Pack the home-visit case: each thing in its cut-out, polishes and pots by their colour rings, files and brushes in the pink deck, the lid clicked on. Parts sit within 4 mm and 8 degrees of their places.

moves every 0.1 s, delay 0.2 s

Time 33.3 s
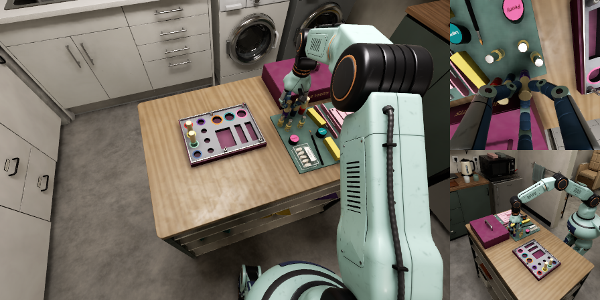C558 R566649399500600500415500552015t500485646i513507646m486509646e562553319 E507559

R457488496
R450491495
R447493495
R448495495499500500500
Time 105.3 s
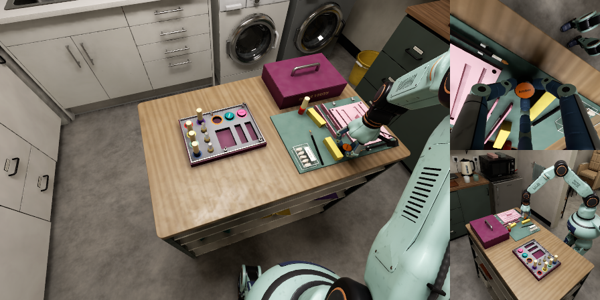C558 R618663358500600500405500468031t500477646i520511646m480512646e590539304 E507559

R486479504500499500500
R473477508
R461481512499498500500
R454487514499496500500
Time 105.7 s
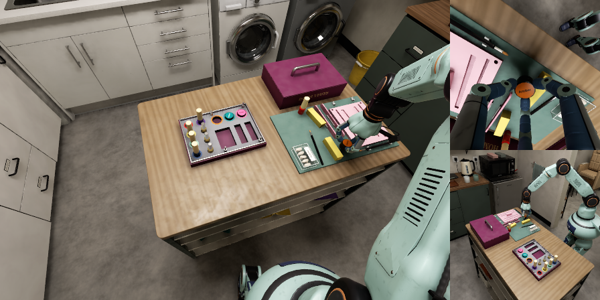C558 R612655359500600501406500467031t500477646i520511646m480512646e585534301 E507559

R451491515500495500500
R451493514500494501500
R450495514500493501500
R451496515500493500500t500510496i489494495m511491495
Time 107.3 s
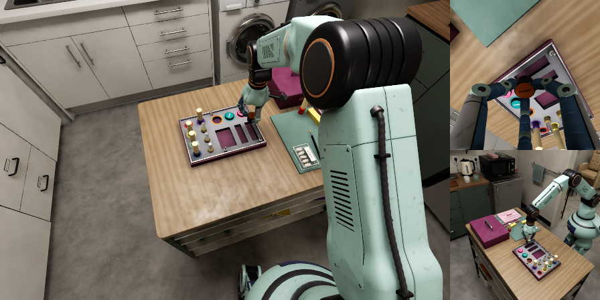C558 R525649384500600500427500432031t500477646i520511646m480512646e542543312 E507559

R452508515500495500500
R455510513501496501500
R464513510501497501500
R475514508
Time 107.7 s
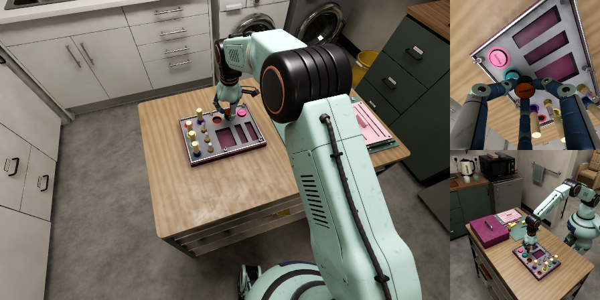C558 R506652390501600499432500427030t500477646i519511646m479512646e533553315 E507559

R486512504
R497508501
R500504500
hold
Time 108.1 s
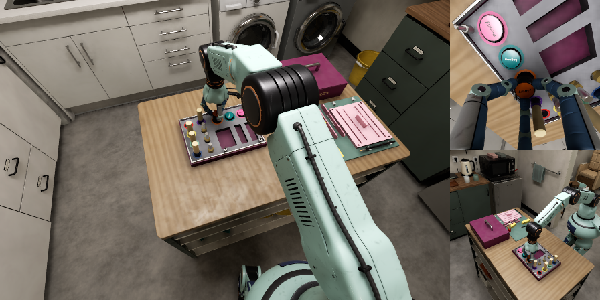C558 R496657393500600500433500425030t500477646i519511646m479512646e527564318 E507559

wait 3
R501501500
R501503500
R500504500
R500505500
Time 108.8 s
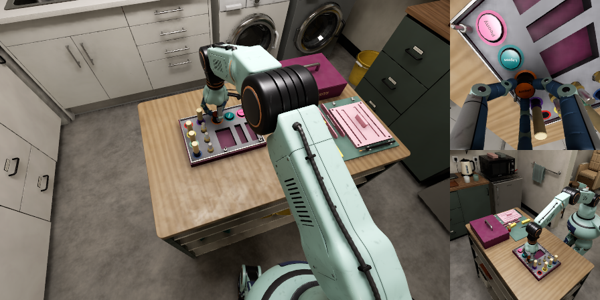C558 R496658393500600500433500425030t500477646i519511646m479512646e527564318 E507559

R500504500i487491493
R500503500
R500504500
R500505500
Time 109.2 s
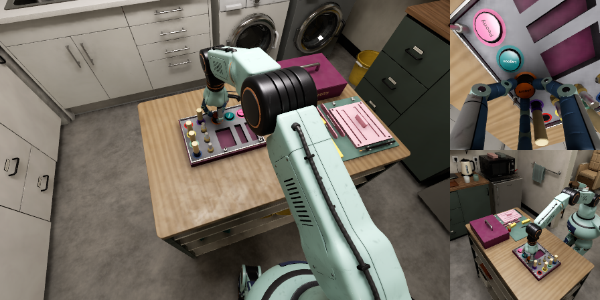C558 R496660393500600500433500425030t500477646i519511646m479512646e526565318 E507559

R500507500
R500507500
R500505500
hold
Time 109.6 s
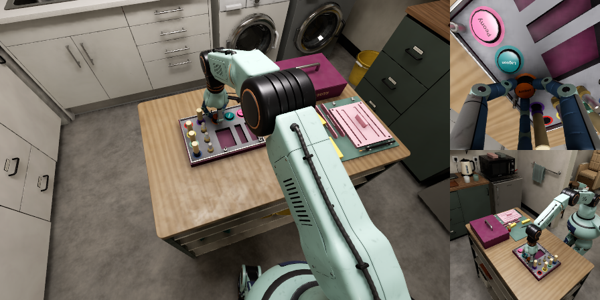C558 R496663393500600500433500425030t500477646i520511646m480512646e526567319 E507559

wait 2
Rt500507497i493495497m508494496
Rt500501500i499500500m501500500
Rt500498500i502501500m498501500
Rt500496500i503502500m497502500
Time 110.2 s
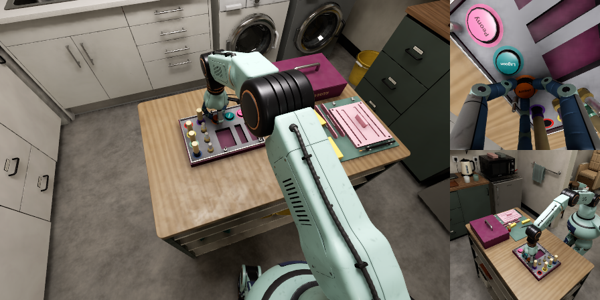C558 R496664393500600500433500425031t500476646i520511646m479512646e526567319 E507559

Rt500495500i505503500m495502500
Rt500495500i505503500m495502500
Rt500497500m497502500
Rt500499500
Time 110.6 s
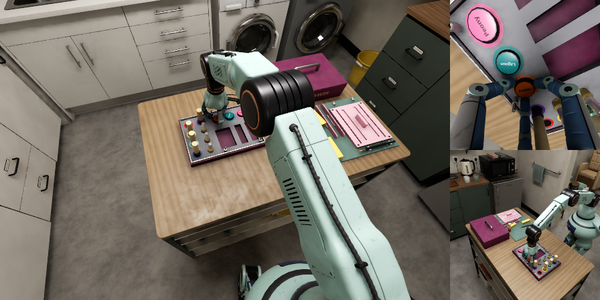C558 R496664393500600500433500425041t500471647i524514646m475514646e526567319 E507559

R500499500
R500496500i500500501
R500491500
R500487500
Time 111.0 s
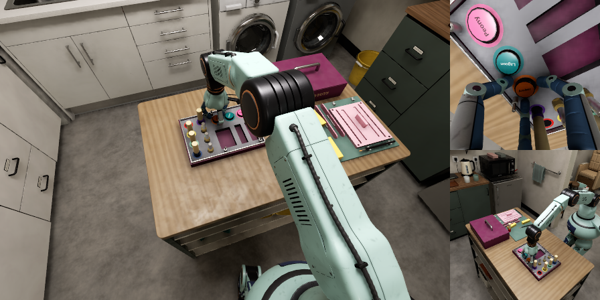C558 R496663393500600500433500425045t500469647i527515646m474515646e526567319 E507559

R500489500
hold
R500499500
hold
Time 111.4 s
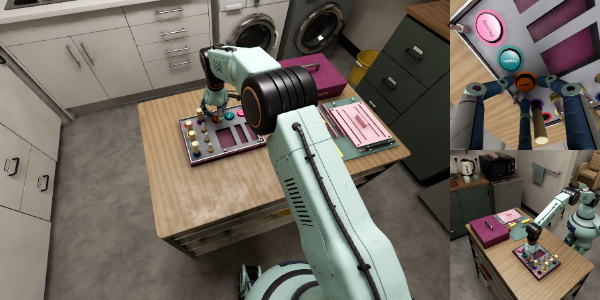C558 R496659393500600500433500425045t500469647i526515647m473516646e527564318 E507559

hold
R501492499t500488500i510506500m490506500
R504484497500501500500t500481500i517510500m484509500
R517482491500505500500
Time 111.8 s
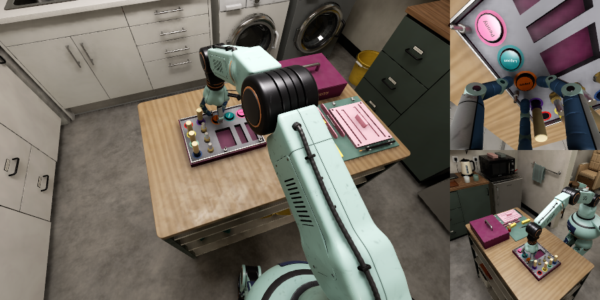C558 R496657392500600500433500425050t500467647i528516647m472517647e527563318 E507559

R531484484500511500500m491505500
R540487478499520500500
R542490476499527500500
R541493478499530500500
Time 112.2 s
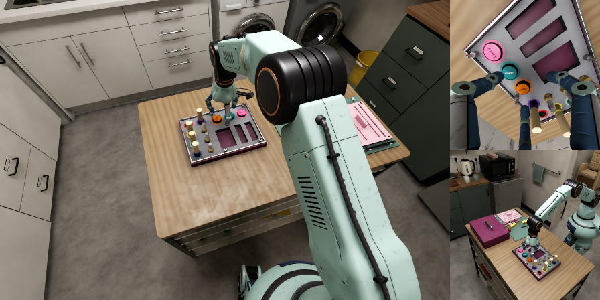C558 R508651386500600500421500439083t500451647i543525647m458525647e534549313 E507559

R540495479499532500500
R537497479499533499500
R535498480500533499500
R534498482500532500500
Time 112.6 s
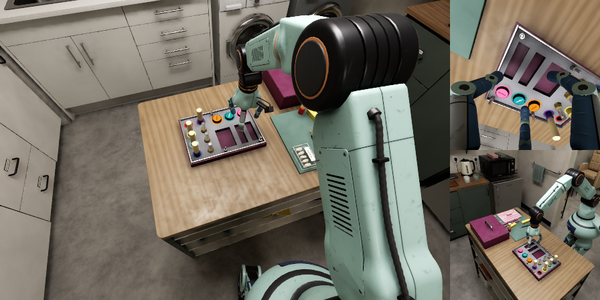C558 R526648376500600500402500482083t500451647i543525647m457525647e543537307 E507559

R533498482499531500500
R533499481499532500500
R533499482499532500500
R534499482499532500500
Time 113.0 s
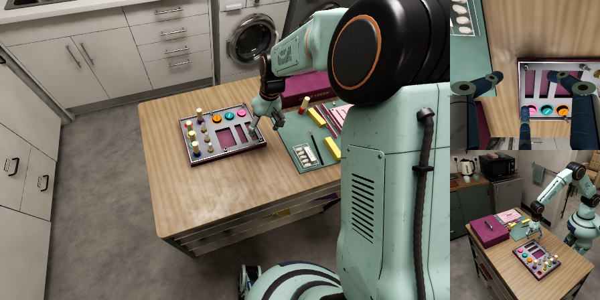C558 R541648368500600500405499531083t500451647i543525647m457525647e550530302 E507559

R535500481499532499500
R537501480500532499500
R539501479500532500500
R541502477500530500500
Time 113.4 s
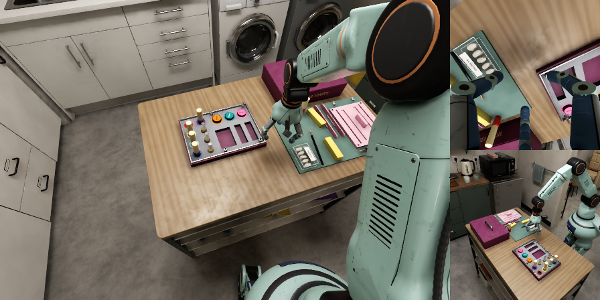C558 R556648360500600500432500573083t500451647i543525647m457525647e558525297 E507559

R542503477500527500500
R536505480499520500500
R528505485499513499500
R517505491
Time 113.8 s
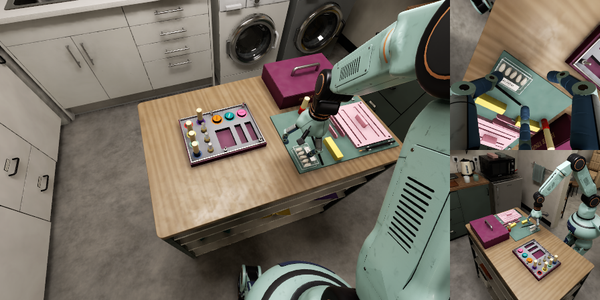C558 R574649350499600500466499594083t500451647i543525647m457525647e566522293 E507559

R507504496500501499500
R502503498
R500501499500500500500
R500500500
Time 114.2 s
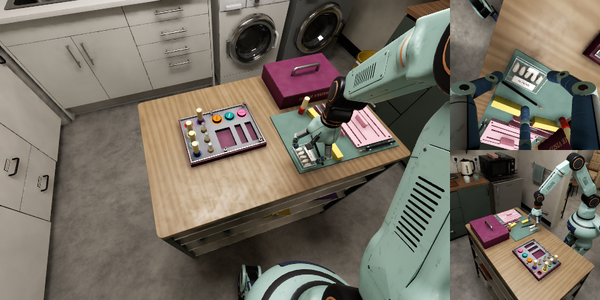C558 R579651348500600500471500596083t500451647i543525647m457525647e568522293 E507559

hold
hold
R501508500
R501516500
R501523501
